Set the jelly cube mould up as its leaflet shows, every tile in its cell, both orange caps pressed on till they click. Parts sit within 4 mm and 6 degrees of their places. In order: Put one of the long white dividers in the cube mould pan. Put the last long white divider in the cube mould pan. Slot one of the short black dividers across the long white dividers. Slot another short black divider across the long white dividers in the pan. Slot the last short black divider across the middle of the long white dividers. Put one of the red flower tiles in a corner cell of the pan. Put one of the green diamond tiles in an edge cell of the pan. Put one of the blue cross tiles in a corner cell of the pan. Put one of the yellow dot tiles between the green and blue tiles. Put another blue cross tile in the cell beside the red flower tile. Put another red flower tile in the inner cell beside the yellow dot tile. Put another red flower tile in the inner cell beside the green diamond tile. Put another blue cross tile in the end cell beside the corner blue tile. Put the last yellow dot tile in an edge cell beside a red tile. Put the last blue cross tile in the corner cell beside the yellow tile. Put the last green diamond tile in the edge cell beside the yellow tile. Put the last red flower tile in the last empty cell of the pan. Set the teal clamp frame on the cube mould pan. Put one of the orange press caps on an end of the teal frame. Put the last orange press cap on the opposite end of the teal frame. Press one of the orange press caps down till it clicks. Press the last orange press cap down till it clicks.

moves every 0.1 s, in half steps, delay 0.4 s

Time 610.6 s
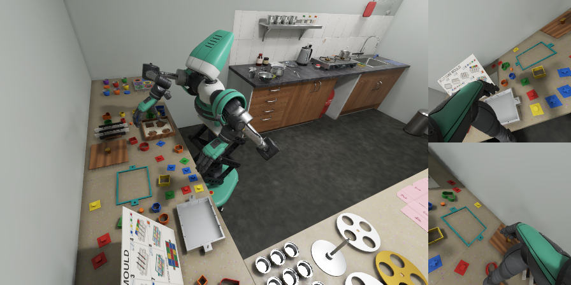C539 R420644464500600500416500447096t515488623i521606624m504606625r487607622l472604602e404613554 L501653404500600499584500554096t515512623i521394624m504394625r487393622l472396602e578662443

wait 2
L496500500502502500500
L492504499502504502500
L486506498504506504500e489510495
L480508498506508505500e483514492
L474510497507510507500e479514490
L468512498509512507500e475514487
L462514500509514509500e473514487
L456512499509518509500e470514485
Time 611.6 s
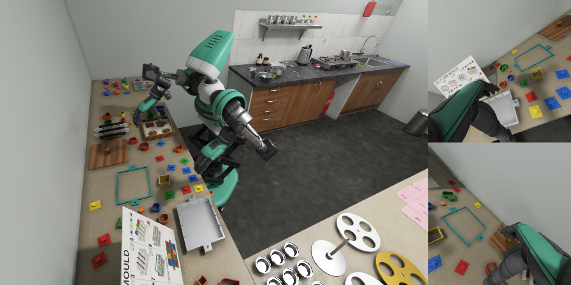C539 R420644464500600500416500447096t515488623i521606624m504606625r487607622l472604602e404613554 L499655403498600502586501551096t515512623i521394624m504394625r487393622l472396602e577663442

L450514501511520509500e464516482
L441514502511520511500e460514480
L435514505511522511500e456514479
L431512508511524511500e452510479
L428508510509526511500e448506476
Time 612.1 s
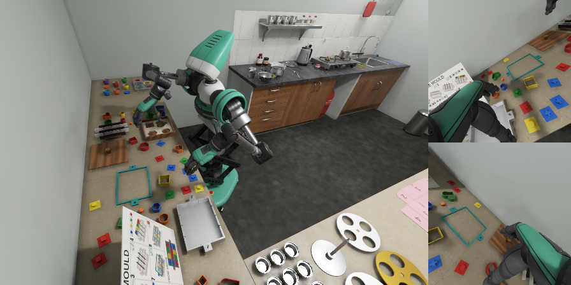C539 R420644464499600500416499447096t515488623i521606624m504606625r487607622l472604602e404613554 L488658403492599511592503539096t515512623i521394624m504394625r487393622l472396602e570666438

L424508512507526511500e446504476
L420508513505526509500e444500476
L420504517505526509500e442492476
L419502519503526508500e444488478
L421502520501526506500e444482478
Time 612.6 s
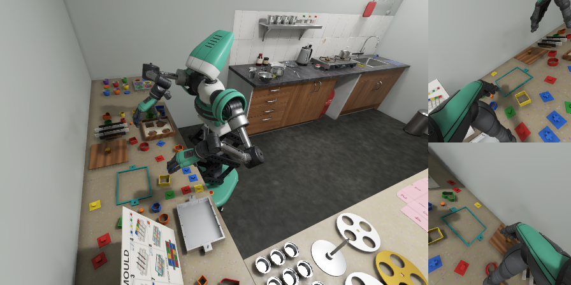C539 R420644464499600500415499447096t515488623i521606624m504606625r487607622l472604602e404613554 L470662405487596523598509518096t515512623i521394624m504394625r487393622l472396602e558668432

L426502518498524504500e446478478
L430500516496522504500e450472478
L434500513494520503500e454468481
L441498510492516501500e458464483
L447498504492514499500e460458483
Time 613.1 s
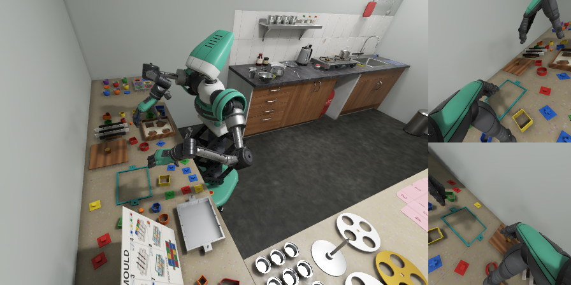C539 R420644464499600500415499447096t515488623i521606624m504606625r487607622l472604602e404613554 L448663410489595530599514493096t515512623i521394624m504394625r487393622l472396602e542665425

L452498499490512499500e465458486
L459498491488510499500e469458489
L465496486486508498500e475454489
L472494481486506498500e479454492
L478492477486504498500e483456494
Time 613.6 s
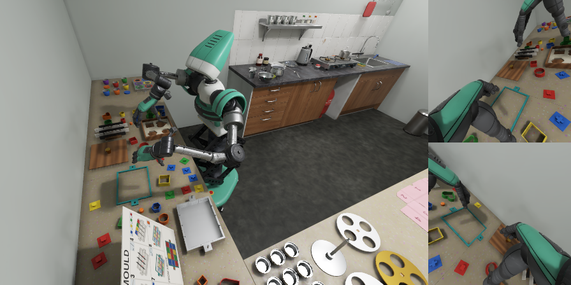C539 R420644464499600500416500447096t515488623i521606624m504606625r487607622l472604602e404613554 L431663412494597525596512475096t515512623i521394624m504394625r487393622l472396602e528656419

L485490474486502498500e487458494
L489490471488500499500e490462495
L491490471488500499500e492466497
L495490471488498499500e496472500
L497490475490498499500e496474500
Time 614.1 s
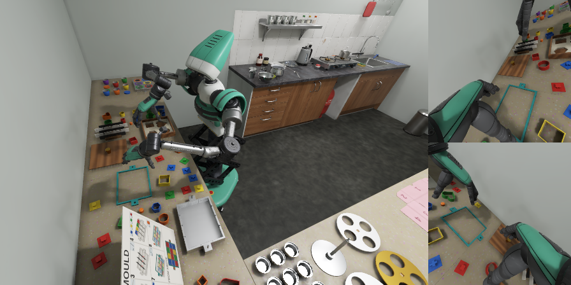C539 R420644464499600500416500447096t515488623i521606624m504606625r487607622l472604602e404613554 L423662407498599513594506468096t515512623i521394624m504394625r487393622l472396602e521643417

L500490478492498499500e496478500
L500492482494500499500e496482500
L500494486494500499500
L501498492
hold
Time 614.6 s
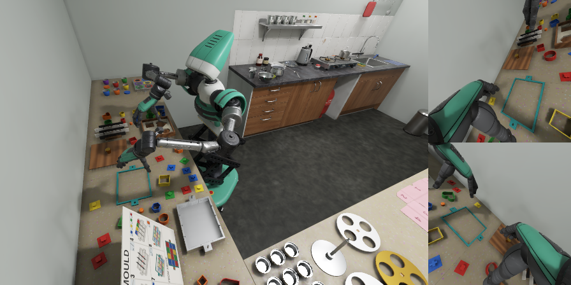C539 R420644464500600500416500447096t515488623i521606624m504606625r487607622l472604602e404613554 L422660399499600503595501468096t515512623i521394624m504394625r487393622l472396602e519634416

hold
hold
hold
R504500498497502494500
R513504495490504483500e495502511
R521506492483506470500e492500521
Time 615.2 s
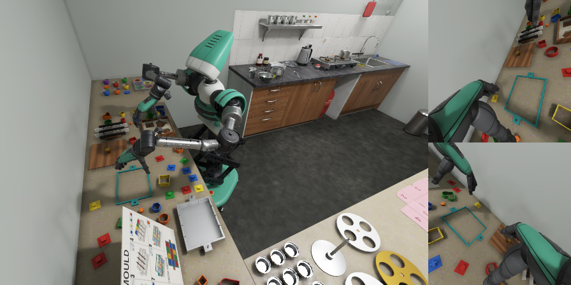C539 R420644464500600500416500447096t515488623i521606624m504606625r487607622l472604602e404613554 L422659396500600500595500468096t515512623i521394624m504394625r487393622l472396602e518632416

R529504489479508455500e489504527
R538498486472514441500e486510533
R546484483468522428500e483514542
R548466483467528416500e485512545
R544446485467534402500e484516555
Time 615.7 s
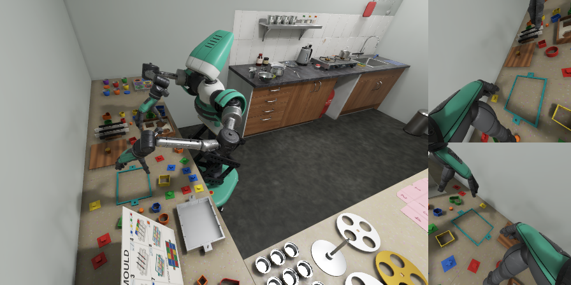C539 R424645463516598491414509449096t515488623i521606624m504606625r487607622l472604602e403613556 L422659396500600500595500468096t515512623i521394624m504394625r487393622l472396602e518632416

R532422487466540392500e485516561
R511400491468546384500e487520565
R486384496471548378500e491518563
R457378503474546374500e495514566
R430380514476544373500e497520564
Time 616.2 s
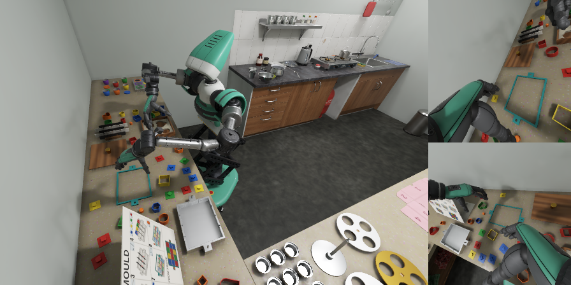C539 R438635456571553454430558459096t515488623i521606624m504606625r487607622l472604602e399616567 L422659396500600500595500468096t515512623i521394624m504394625r487393622l472396602e518632416

R405390524479542377500e499520560
R392408532481538383500e504514557
R385430538480532393500e505516549
R391448540480528407500e505516545
R403468540482524422500
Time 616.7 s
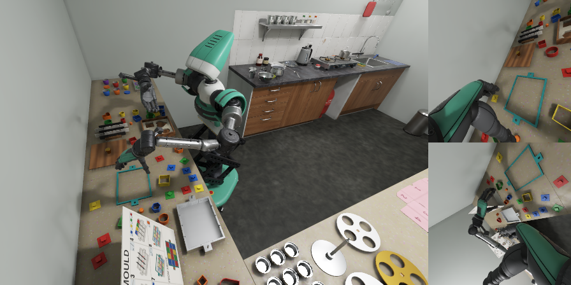C539 R427600456546458422506589455096t515488623i521606624m504606625r487607622l472604602e397620584 L422659396500600500595500468096t515512623i521394624m504394625r487393622l472396602e518632416

R422478536485520438500
R443488528489514457500
R466494516495508475500
R487498507497502490500
hold
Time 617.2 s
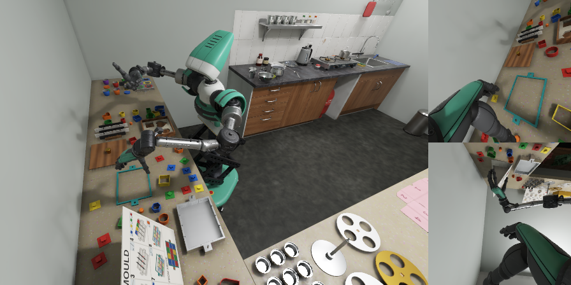C539 R396584466474435429556550434096t515488623i521606624m504606625r487607622l472604602e398624597 L422659396500600500595500468096t515512623i521394624m504394625r487393622l472396602e518632416

R500500500500500500500
hold
hold
R498498502498502496500
R485494510496504485500
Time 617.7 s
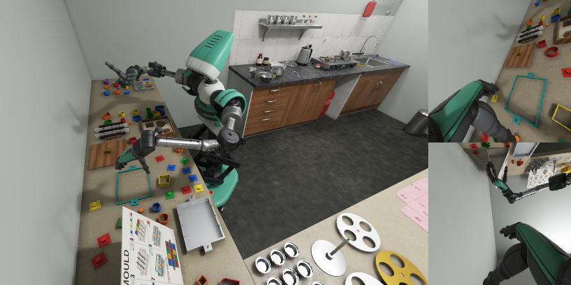C539 R389583470460438433560537429096t515488623i521606624m504606625r487607622l472604602e399625600 L422659396500600500595500468096t515512623i521394624m504394625r487393622l472396602e518632416

R463488522491508471500
R444486536485514454500
R424488550479518437500
R408496566472522423500
R396508583466526410500e514502538
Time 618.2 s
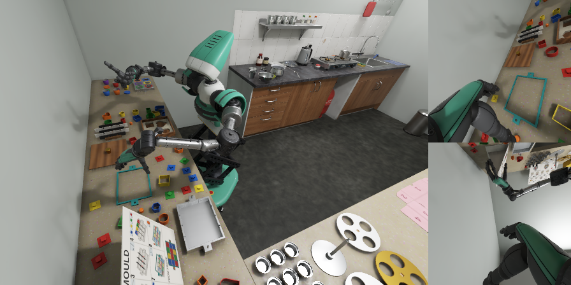C539 R386582471453440435561531427096t515488623i521606624m504606625r487607622l472604602e399625601 L422659396500600500595500468096t515512623i521394624m504394625r487393622l472396602e518632416

R393524599459530401500e518498542
R395544611453534396500e519500542
R406566622449538394500e523504547
R423582630445544393500e525506547
R449598635445552395500e527504547
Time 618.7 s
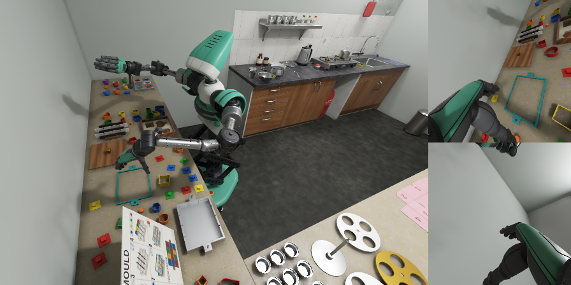C539 R360583490411476460546470416096t515488623i521606624m504606625r487607622l472604602e402626609 L422659396500600500595500468096t515512623i521394624m504394625r487393622l472396602e518632416

R471610636447558400500e527504543
R488636644454566404500e535508550
R507660654466572410500
R529656654475574417500
R549634640482572428500
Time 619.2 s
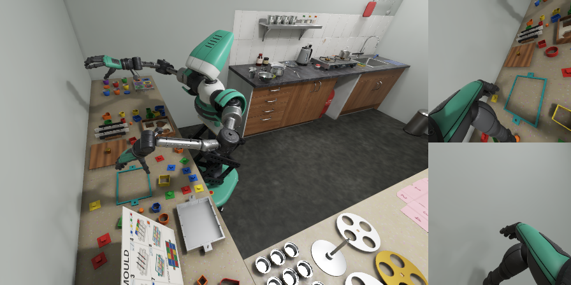C539 R340607525418557488457427446096t515488623i521606624m504606625r487607622l472604602e408626621 L422659396500600500595500468096t515512623i521394624m504394625r487393622l472396602e518632416

R558606617488564440500
R558578593495554455500
R549554570498542466500
R535534546500526478500
R518514522501512488500
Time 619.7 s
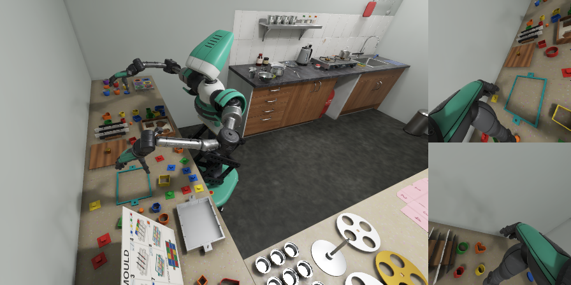C539 R348648565477597499403478513096t515488623i521606624m504606625r487607622l472604602e419629635 L422659396500600500595500468096t515512623i521394624m504394625r487393622l472396602e518632416

R505504507
hold
hold
hold
R500502500 L500502500
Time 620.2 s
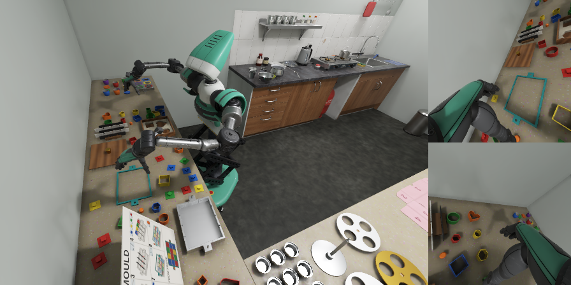C539 R358659578500600499408500539096t515488623i521606624m504606625r487607622l472604602e426629640 L422659396500600500595500468096t515512623i521394624m504394625r487393622l472396602e518632416

R498516500e496514498 L498516500e492534499
R498532498e496530498 L498534500500500498500e486566496
R498546498502500498500e496538498 L498552500e487582494
R498550498e498536500 L496552500e490578495
R500546500e500534500 L500546500e491570493
R500538502e502534500 L502538500502500500500e491564493
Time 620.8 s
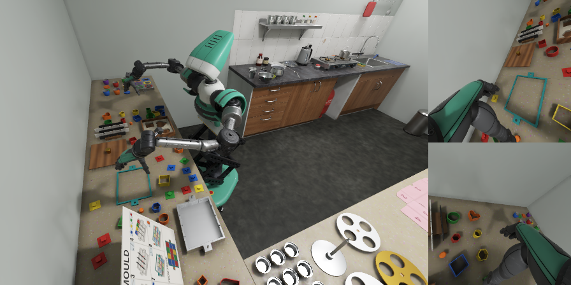C539 R358660578500600500408500539096t515488623i521606624m504606625r487607622l472604602e425630640 L422660396500600500595500468096t515512623i521394624m504394625r487393622l472396602e517634416

R500536500e500532500 L502534500e491560493
R500534500e502530500 L500536502e491558493
R500534500e502528500 L500534500e491558493
R502534502e504526500 L500534500e491558493
R502534500e506524501 L500532502e491558493
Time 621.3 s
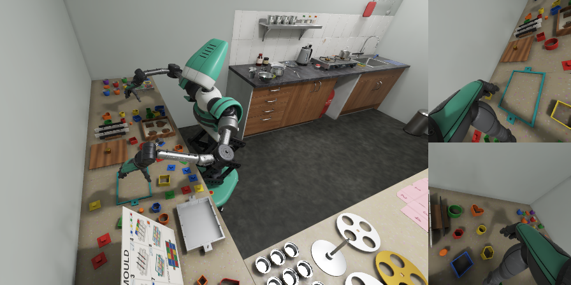C539 R358674578501600501408501539096t515488623i521606624m504606625r487607622l472604602e425640640 L421674396501600501595499469096t515512623i521394624m504394625r487393622l472396602e515655414

R502532500e508520499 L502530500498500500500e489562493
R502524502e510518499 L502522502e485562492
R502508502498500502500e512510499 L502508502500500502500e483548494
Re510498501 L502494500500500502500e488524499
hold
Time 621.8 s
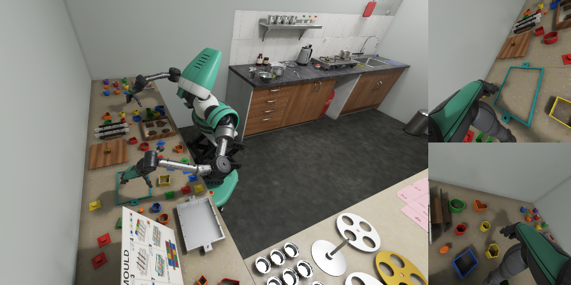C539 R358683578501600501408500539096t515488623i521606624m504606625r487607622l472604602e426648640 L421684396501600501595500469096t515512623i521394624m504394625r487393622l472396602e512671413

R504500502 L502498502
hold
L500504500
hold
R500500500 Li501500500r500508501l500501501
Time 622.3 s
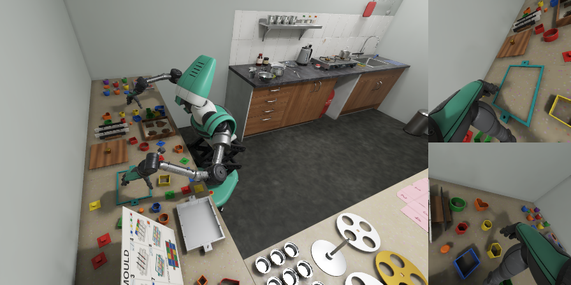C539 R358686578500600500408500539096t515488623i521606624m504606625r487607622l472604602e428650640 L422686396500600500595500469096t515512623i521394624m504394625r487393622l472396602e509681411

Li502500500m501500500r500538496l502520507
Lm502500500r502563471l505552499
Li502500500r502555450l507563472
Lr502529451l505543452
Lr501506471
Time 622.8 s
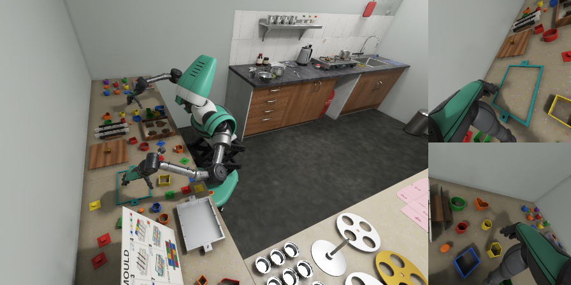C539 R358686578500600500408500539096t515488623i521606624m504606625r487607622l472604602e428649640 L422686396500600500595500469096t515512623i521394624m504394625r487395622l472396602e509681412

Ll500500480
Lr501499497
R500498496500498500500 L502494496t500495501i500509501m500506500
R501496488500492500500 L505484490t500489501i500514501m500511500
R505492476500482500500 L512466481t500489501i500514500m500512500r500500499
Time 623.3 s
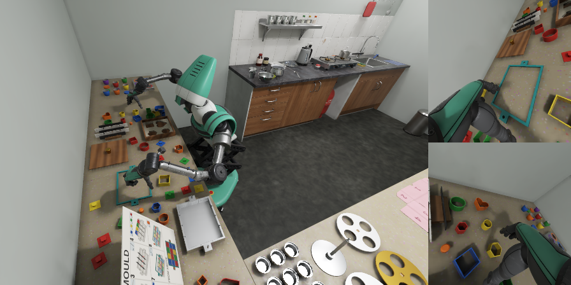C539 R358686578500600500408500539096t515488623i521606624m504606625r487607622l472604602e428649640 L422686396500600500595500469096t515512623i524395624m506394625r489460570l478462565e509681412

R506486462500472500500 L522446468t500487500i500511500m500512500
R509482453500466500500 L527432459t500488500i500512500m500512500
R510482449500462500500 L527428457t500487500i500513500m500512500
R508482449500460500500 L522440464t500487500i500512500m500512500
R508482449498462498500 L515458477t500488500i500512500m500512500
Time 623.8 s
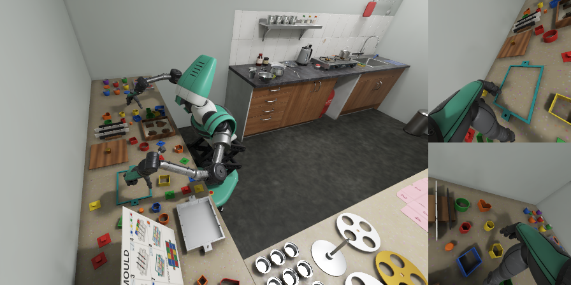C539 R359685575500600500406500533096t515488623i521606624m504606625r487607622l472604602e427650639 L423682394500600500595500469082t515503624i524408625m506403625r490459567l478461560e509679411

R508482449498462498500 L507478487t500490500i500512500m501512500
R508480447500460500500 L505492494t500491500i500512500m501512500
R508480447500460500500 L502498498t500491500i500511500m500512500
R508482449498462500500 Lt500490500i500505500m500511500
R507482451498464500500 Lt500490500i500504500m500506500
